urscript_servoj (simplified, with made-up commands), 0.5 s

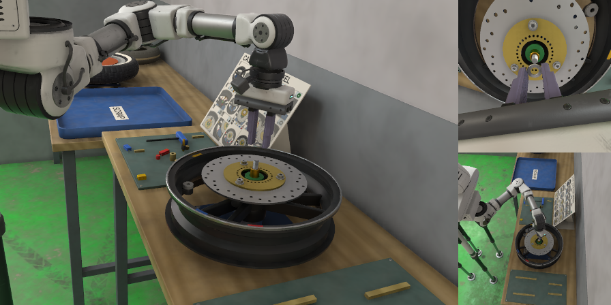R joints -53 101 80 117 76 94 75, 661 -49 203, 0 0 -100, -64 77 0, 22. Torso joints 647. Base. Camera 249 -801 541, 38 83 -40, 92 -38 8
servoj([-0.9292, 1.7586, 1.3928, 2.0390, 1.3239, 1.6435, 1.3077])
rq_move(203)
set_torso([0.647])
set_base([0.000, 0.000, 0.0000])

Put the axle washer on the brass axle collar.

servoj([-0.9308, 1.7249, 1.4485, 2.0630, 1.3785, 1.6064, 1.2986])
rq_move(255)
set_base([0.000, 0.000, 0.0001])
